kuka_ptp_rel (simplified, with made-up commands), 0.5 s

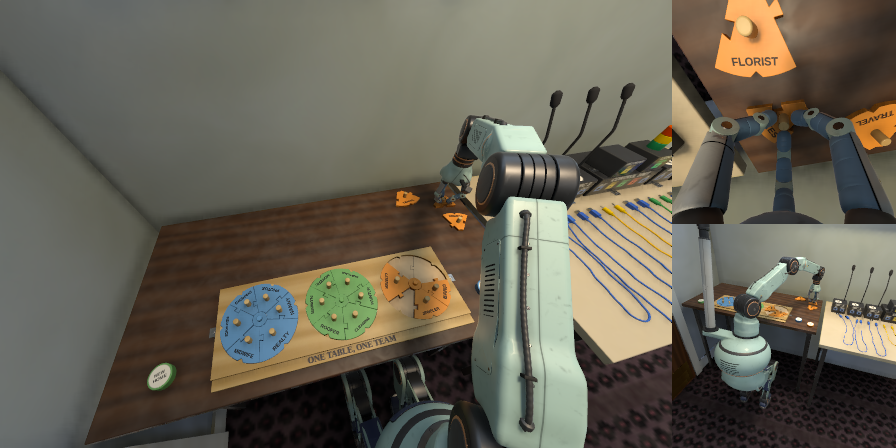R joints 30 46 52 6 71 -77, 561 -318 812, 0 0 -100, 70 71 0, 20, tips 0 -18 146, 16 9 147, -16 9 146. Torso joints 121. Base. Head -13 50. Camera 65 193 1367, 63 -14 -76, -22 -98 0

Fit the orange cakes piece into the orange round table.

PTP_REL {A1 -0.01, A2 0.16, A3 0.09, A4 0.01, A5 -0.23, A6 -0.02}
GRIP(0.0)
SET_thumb({thumb_x 0.0, thumb_y 4.9, thumb_z 0.0})
SET_index({index_x -4.4, index_y -3.3, index_z 0.1})
SET_middle({middle_x 4.2, middle_y -2.2, middle_z 0.1})
